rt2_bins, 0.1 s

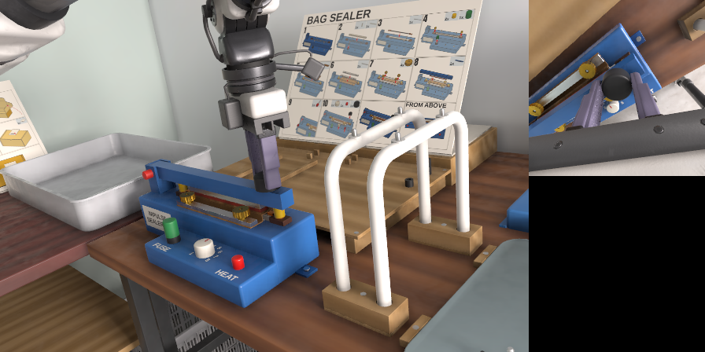R 596 -61 105, 0 0 -100, -51 -86 0, 35. Base. Camera 113 -474 328, 71 62 -33, 60 -78 -15

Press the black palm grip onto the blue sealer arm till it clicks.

0 128 128 130 128 128 128 197 128 128 128
